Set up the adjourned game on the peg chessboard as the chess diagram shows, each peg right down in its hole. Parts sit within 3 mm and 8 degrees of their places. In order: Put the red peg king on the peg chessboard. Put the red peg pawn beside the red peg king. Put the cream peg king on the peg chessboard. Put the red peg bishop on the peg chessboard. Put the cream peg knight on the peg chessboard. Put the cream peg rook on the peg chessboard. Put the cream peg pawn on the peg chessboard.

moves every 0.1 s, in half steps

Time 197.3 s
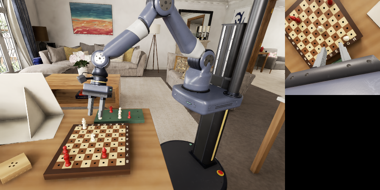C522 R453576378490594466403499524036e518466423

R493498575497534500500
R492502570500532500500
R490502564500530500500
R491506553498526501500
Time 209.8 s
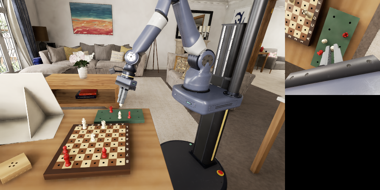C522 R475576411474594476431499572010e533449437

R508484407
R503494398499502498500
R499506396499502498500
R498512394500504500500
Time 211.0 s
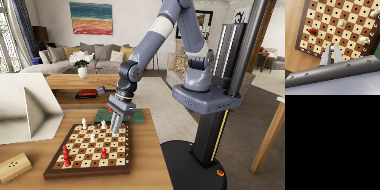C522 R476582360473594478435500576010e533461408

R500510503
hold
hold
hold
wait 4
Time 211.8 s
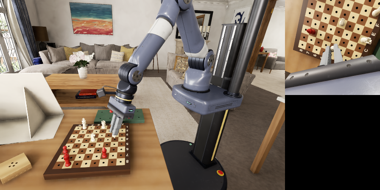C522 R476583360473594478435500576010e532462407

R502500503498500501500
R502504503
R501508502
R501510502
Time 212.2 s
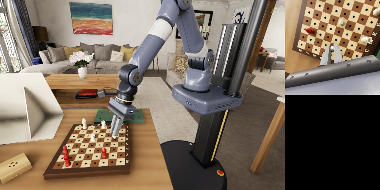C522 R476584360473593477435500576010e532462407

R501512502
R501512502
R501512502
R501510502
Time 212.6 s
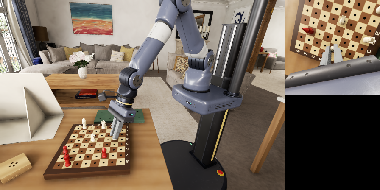C522 R476587360473594477435500576010e530464406

hold
R500500503
hold
hold
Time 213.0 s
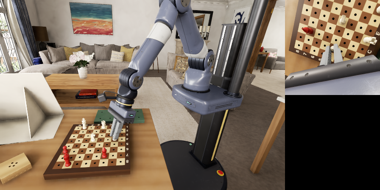C522 R476588360473593477435500576010e530465406

R501500502500500500525
hold
hold
hold
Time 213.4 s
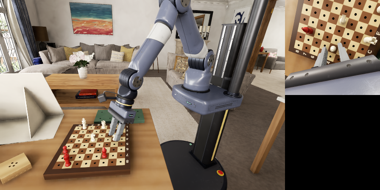C522 R476588360473594477435500576035e530465406

hold
hold
R500496503
R500490503
R501480502
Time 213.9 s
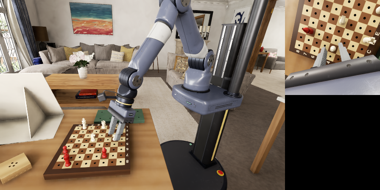C522 R476587360473594477435500576035e530464406

R504466505
R508450507
R517434515
R526424523
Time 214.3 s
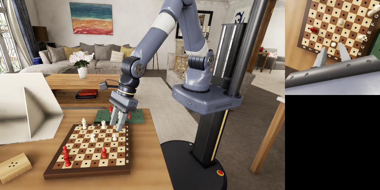C522 R478575362473593477435500576035e535458410

R528416526
R527420524
R523432523
R521448519
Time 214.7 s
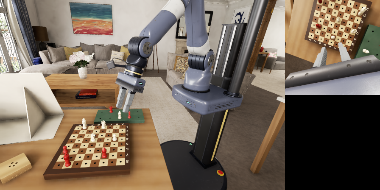C522 R484559367473593477435500576035e546447419

R514466514
R509478508
R504490505
hold
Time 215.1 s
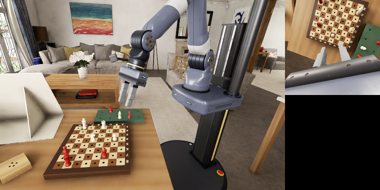C522 R485555368473593477435500576035e549444422

hold
hold
R501498502
hold
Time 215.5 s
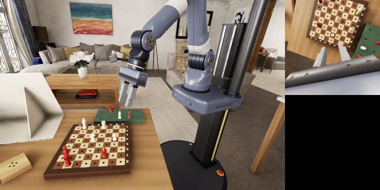C522 R485555368473593477435500576035e549444422

hold
hold
hold
hold
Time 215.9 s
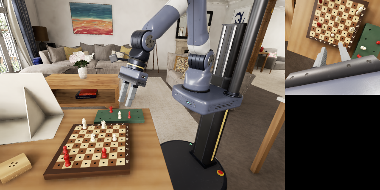C522 R485555368473594477435500576035e549444422

done
